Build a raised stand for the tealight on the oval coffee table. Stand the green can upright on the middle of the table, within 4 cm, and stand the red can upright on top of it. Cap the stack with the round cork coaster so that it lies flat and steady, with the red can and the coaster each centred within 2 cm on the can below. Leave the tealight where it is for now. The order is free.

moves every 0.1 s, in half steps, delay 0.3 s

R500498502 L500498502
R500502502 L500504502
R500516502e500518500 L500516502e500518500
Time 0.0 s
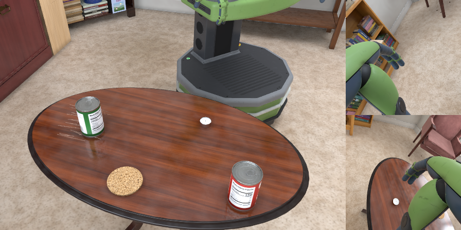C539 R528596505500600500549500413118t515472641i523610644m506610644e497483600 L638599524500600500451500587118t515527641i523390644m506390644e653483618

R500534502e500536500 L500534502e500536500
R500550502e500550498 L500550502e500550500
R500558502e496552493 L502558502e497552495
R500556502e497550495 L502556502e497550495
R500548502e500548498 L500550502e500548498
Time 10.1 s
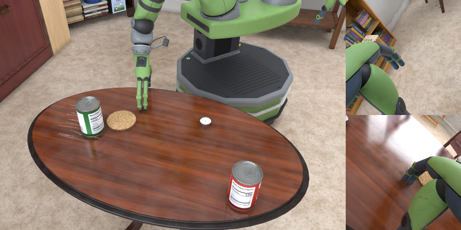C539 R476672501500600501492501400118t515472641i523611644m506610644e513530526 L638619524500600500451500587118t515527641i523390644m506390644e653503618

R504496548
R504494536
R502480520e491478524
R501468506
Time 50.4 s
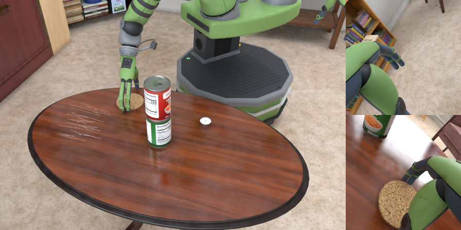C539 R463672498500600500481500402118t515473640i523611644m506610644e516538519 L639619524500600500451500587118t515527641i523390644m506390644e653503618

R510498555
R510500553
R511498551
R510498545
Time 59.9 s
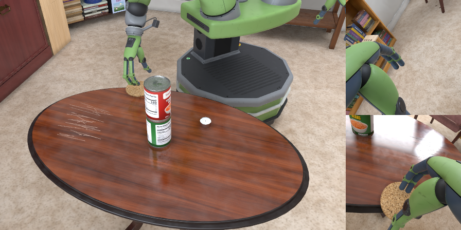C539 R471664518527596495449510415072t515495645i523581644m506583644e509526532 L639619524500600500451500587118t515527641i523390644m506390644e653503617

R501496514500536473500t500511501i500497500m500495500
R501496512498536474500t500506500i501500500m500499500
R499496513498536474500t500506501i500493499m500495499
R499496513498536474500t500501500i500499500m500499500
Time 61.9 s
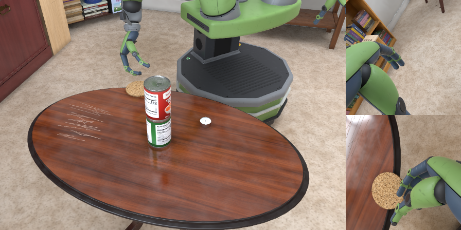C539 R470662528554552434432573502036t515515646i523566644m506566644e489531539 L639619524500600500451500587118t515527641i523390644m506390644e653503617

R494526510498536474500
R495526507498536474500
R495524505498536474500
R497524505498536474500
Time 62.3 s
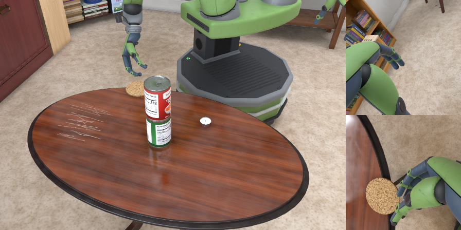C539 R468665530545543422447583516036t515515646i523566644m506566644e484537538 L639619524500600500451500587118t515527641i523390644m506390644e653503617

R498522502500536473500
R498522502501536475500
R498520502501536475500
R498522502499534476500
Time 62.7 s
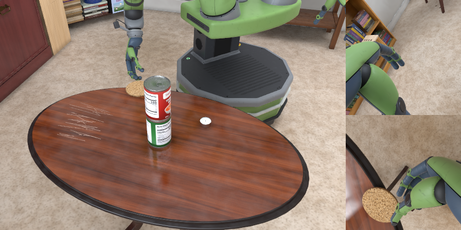C539 R467669530534537414464590524036t515515646i523566644m506566644e480542537 L639619524500600500451500587118t515527641i523390644m506390644e653503617

R500518502499528478500
R500512502499522484500
R500506502500512490500
hold
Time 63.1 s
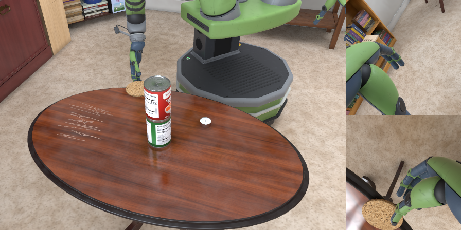C539 R465674530517532407488595530036t515515646i523566644m506566644e476547536 L639619524500600500451500587118t515527641i523390644m506390644e653503617

hold
hold
hold
hold
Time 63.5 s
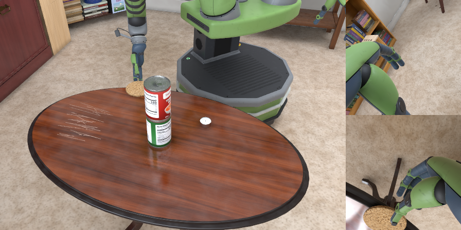C539 R465675530512531406497595531036t515515646i523566644m506566644e476548536 L639619524500600500451500587118t515527641i523390644m506390644e653503617

R500498500
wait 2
R502498489t500505500i500494500m500495500
R503496477
R503496469500500502500t500505500i500494500m500495500
R503496469t500505500i500494500m500495500
R504498479t500505500i500494500m500495500
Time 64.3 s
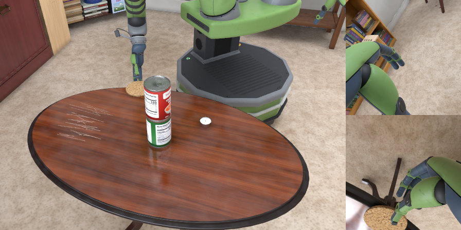C539 R465675528513531406497595531029t515519647i523562644m506563644e477548535 L639619524500600500451500587118t515527641i523390644m506390644e653503617

Rt499505500i500494500m500495500
Rt499505500i500494500m500495500
Rt500505500i500494500m500495500
Rt500504500i500494500m500495500
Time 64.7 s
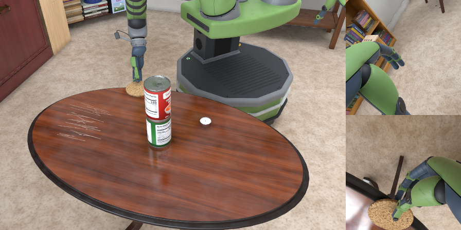C539 R466675524512531406496595531018t515524647i523556644m506558644e479546534 L639619524500600500451500587118t515527641i523390644m506390644e653503617

Rt500504500i500494500m500495500
Rt500499500i499499499m500495500
Rm500495500
Rt500501500i499496499m500500499
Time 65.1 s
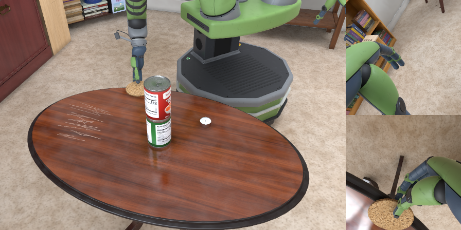C539 R466675524512531406496595531007t515528647i524549645m506551644e479546534 L639619524500600500451500587118t515527641i523390644m506390644e653503617

Rt501507500i499493498m500500499
Rt501512500i499491498m500500499
Rt501513500i498493497m500497499
Ri498493497
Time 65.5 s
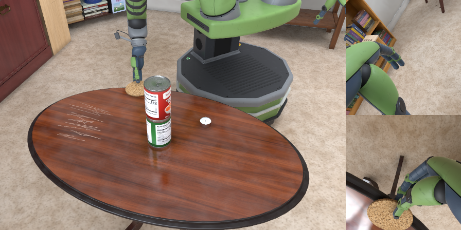C539 R466675524512531406496595531006t515527647i523547644m506549644e479546534 L639619524500600500451500587118t515527641i523390644m506390644e653503617

R500494502i498492496m500497498
R500474502498502500500
R500448502
R503416495
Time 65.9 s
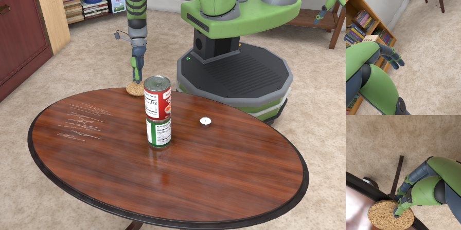C539 R466675524512531406496595531004t515529647i523547645m506549644e479546534 L639619524500600500451500587118t515527641i523390644m506390644e653503617

R508396488500502500500
R515388468
R521392448500502500500
R529404428
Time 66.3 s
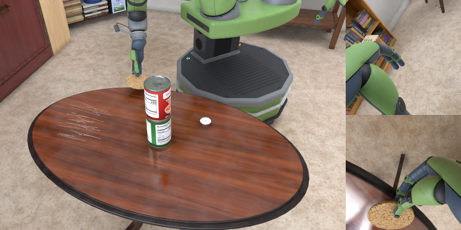C539 R466662523511531406496595531004t514529647i524546644m506550644e485531543 L639619524500600500451500587118t515527641i523390644m506390644e653503617

R533412419500502500500
R536418412i498494497m500496498
R536418410498502498500
R536420410498502498500
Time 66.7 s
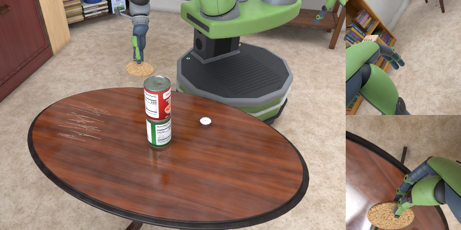C539 R471644511510531406496595531004t514529647i524546644m506550644e497511561 L639619524500600500451500587118t515527641i523390644m506390644e653503617

R536420410498502500500
R536420412498502500500
R536422412498502500500
R533428417
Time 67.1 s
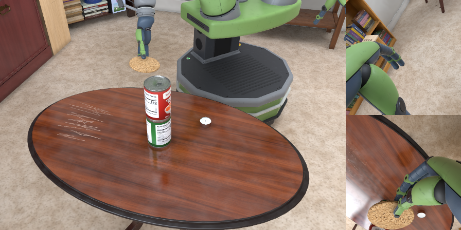C539 R476631496509531405497595531004t514529647i524547644m506550644e501505573 L638619524500600500451500587118t515527641i523390644m506390644e653503617

R530434422500504500500
R529444420
R531456407
R531478401500502498500
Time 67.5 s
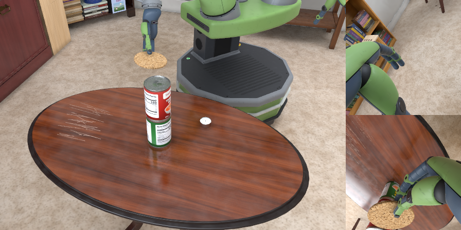C539 R484616478507531405497595530004t514529647i524547644m506550644e504502581 L638619524500600500451500587118t515527641i523390644m506390644e653503617

R527500410
R519510436498504500500
R509508467498502500500e496512470
Re494506491
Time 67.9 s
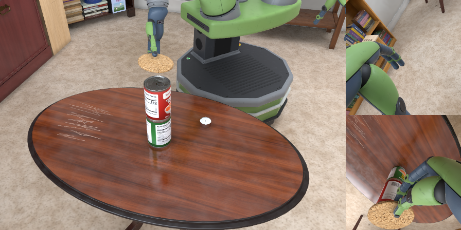C539 R488612462506531405498595531004t514529647i524547644m506550644e505503575 L639619524500600500451500587118t515527641i523390644m506390644e653503617

hold
hold
hold
R501510504
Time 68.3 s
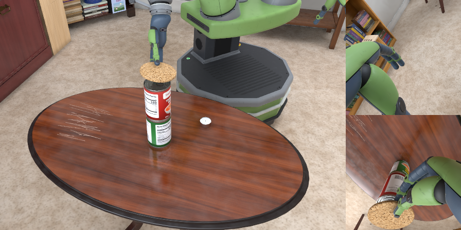C539 R490613456505530405498595530004t514529647i524547644m506550644e505505568 L638619524500600500451500587118t515527641i523390644m506390644e653503618

R501524506
R499534506
R499530506
R499520504
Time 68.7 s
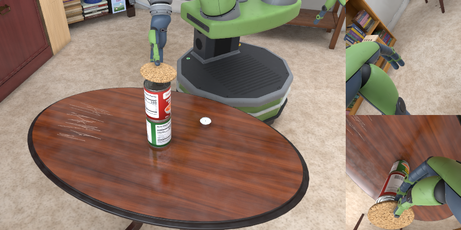C539 R490614456505530405498595530004t514529647i524547644m506550644e504506568 L639619524500600500451500587118t515527641i523390644m506390644e653503618

hold
hold
hold
Rt502508500i499496499m500497499
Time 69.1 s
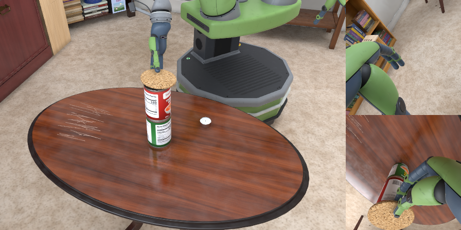C539 R490620457505530405498595530004t514529647i524547644m506549643e502508564 L639619524500600500451500587118t515527641i523390644m506390644e653503618

R500500502t501503500i500499500m500499500
Rt500499500i500501500m500501500
Rt499498500m500501500
Rt499498500i500501499m500502499
